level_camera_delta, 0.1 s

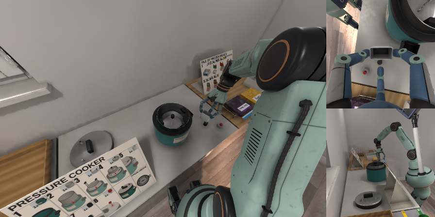R 267 504 397, -24 94 -26, -28 19 94, 54, tips 0 -35 147, 32 19 147, -29 17 146. Base. Camera 1511, 0 76 65, 100 0 0

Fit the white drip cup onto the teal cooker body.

R479507546501515500497t500501500i498498500m500501500
